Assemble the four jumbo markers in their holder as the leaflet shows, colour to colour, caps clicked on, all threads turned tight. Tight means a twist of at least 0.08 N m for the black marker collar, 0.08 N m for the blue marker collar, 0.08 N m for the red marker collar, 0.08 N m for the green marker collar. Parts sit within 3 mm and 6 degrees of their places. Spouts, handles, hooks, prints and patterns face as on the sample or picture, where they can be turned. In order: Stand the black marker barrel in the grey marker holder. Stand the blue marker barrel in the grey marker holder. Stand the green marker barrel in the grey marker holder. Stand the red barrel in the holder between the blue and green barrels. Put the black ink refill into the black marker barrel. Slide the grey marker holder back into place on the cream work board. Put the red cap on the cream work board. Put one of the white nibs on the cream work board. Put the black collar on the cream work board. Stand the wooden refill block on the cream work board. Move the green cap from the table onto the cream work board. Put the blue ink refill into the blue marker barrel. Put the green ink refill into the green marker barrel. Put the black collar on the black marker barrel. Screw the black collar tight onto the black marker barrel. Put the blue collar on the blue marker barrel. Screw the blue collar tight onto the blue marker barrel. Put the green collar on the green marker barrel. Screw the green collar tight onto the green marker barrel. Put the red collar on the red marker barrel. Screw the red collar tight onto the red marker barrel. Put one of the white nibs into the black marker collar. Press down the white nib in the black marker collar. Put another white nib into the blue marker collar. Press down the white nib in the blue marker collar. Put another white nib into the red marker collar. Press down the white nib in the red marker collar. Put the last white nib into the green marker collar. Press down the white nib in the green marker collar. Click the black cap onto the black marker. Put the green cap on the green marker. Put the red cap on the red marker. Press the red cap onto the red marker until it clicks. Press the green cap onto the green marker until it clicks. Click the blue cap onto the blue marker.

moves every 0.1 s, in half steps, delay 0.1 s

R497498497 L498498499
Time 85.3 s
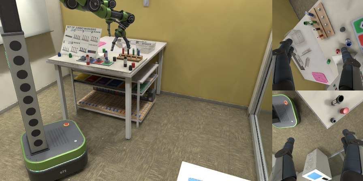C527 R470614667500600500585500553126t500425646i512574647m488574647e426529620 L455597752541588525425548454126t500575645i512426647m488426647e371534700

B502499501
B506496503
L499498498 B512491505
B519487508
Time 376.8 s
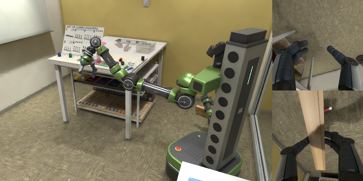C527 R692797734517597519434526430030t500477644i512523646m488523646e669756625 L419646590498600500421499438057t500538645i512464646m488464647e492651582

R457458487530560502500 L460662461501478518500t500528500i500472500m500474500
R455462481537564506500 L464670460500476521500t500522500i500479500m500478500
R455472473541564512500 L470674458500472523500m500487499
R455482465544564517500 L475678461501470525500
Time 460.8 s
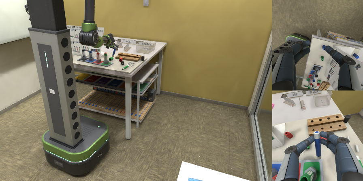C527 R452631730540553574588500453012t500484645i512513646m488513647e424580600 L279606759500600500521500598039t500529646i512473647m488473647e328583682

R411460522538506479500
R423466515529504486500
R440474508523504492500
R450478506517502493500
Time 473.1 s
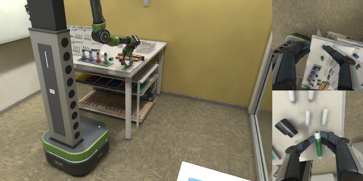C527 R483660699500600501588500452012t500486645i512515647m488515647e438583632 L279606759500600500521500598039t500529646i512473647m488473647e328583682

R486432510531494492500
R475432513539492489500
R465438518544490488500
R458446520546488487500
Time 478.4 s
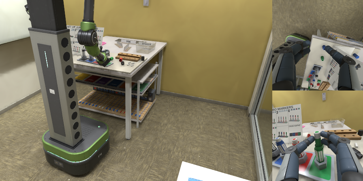C527 R433636713520499598598502480015t500484645i512516647m488516647e423578594 L279606759500600500521500598039t500529646i512473647m488473647e328583682

Rt500488500i500512500m500512500
Rt500488500i500512500
Rm500509500
hold
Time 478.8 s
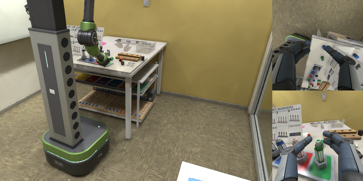C527 R433636713520499598598502480033t500474645i512525647m488525647e423578594 L279606759500600500521500598039t500529646i512473647m488473647e328583682

hold
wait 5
R502498499
R502490499
R502478499
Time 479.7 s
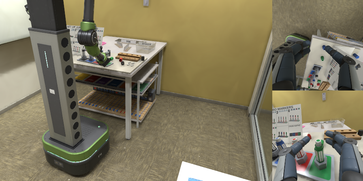C527 R433636713520499598598502480042t500470645i512529647m488529647e423578594 L279606759500600500521500598039t500529646i512473647m488473647e328583682

R499462498
R499448498
R499446498
R501452498
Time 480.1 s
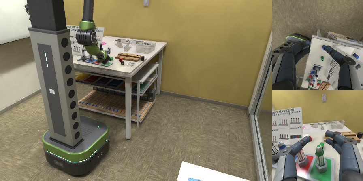C527 R433630713520499598598502480042t500470645i512529647m488529647e423576591 L279606759500600500521500598039t500529646i512473647m488473647e328583682

R501468498
hold
hold
hold
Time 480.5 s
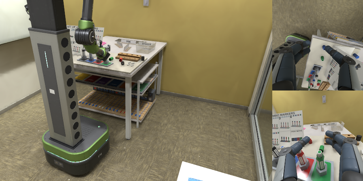C527 R433625713520499598598502480042t500470645i512529647m488529647e421575587 L279606759500600500521500598039t500529646i512473647m488473647e328583682

hold
R496490509500494485500
R495480520500488469500
R501470533498482449500
R511466539498478432500
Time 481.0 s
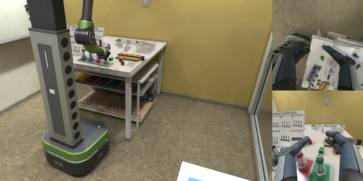C527 R433623715516497599598493483042t500470645i512529647m488529647e421575588 L279606759500600500521500598039t500529646i512473647m488473647e328583682

R524466541498478418500
R536470540500476411500
R541476534502474408500
R541480530504472408500
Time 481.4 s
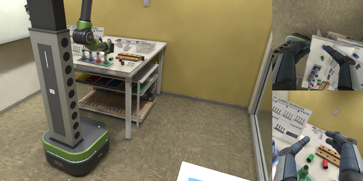C527 R436617721501494600586450496042t500470645i512529647m488529647e417576593 L279606759500600500521500598039t500529646i512473647m488473647e328583682

R537488523504470408500
R536496519502466410500
R534508511498462411500
R535518507495460412500
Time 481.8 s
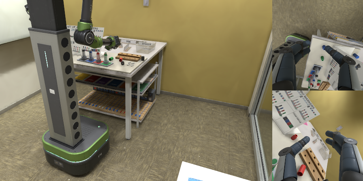C527 R442615725480497598549413507042t500470645i512529647m488529647e417579601 L279606759500600500521500598039t500529646i512473647m488473647e328583682

R537530500489460414500
R542538495485460415500
R547548489479458417500
R552552486475458416500
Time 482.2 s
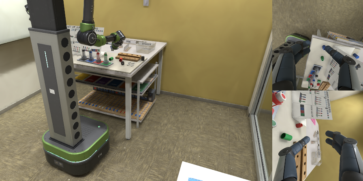C527 R447621725461518590500402519042t500470645i512529647m488529647e419581608 L279606759500600500521500598039t500529646i512473647m488473647e328583682

R557556482469458419500
R561556479466456420500
R562558477462456423500
R562556475458454424500
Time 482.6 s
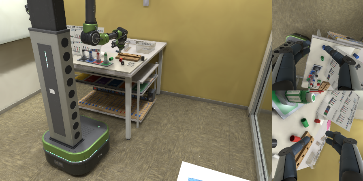C527 R456631722456552573451418529042t500470645i512529647m488529647e424582614 L279606759500600500521500598039t500529646i512473647m488473647e328583682

R560552477455454427500
R556548478454452430500
R549544480450450433500
R541540484449448435500
